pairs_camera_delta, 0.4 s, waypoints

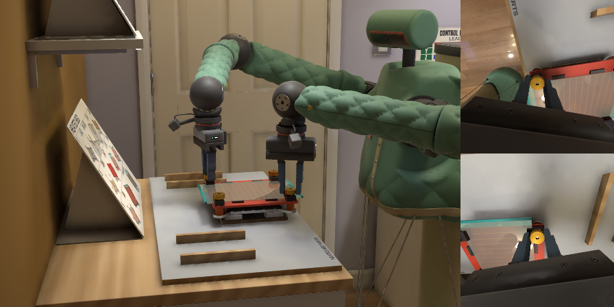R -54 53 1562, 2 97 23, -34 -21 92, 27. L 142 82 1425, 1 97 23, -97 -4 22, 27. Base. Camera 501, -1 -97 -23

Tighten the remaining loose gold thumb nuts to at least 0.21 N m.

R: position x=+0 y=+0 z=+1 rotation rx=+1.5 ry=+50.9 rz=+12.2 grip=-27 | L: position x=+0 y=-1 z=+1 rotation rx=+0.7 ry=+51.1 rz=+12.1 grip=-27 | base forward=+0 left=+0 turn_left=+0.0
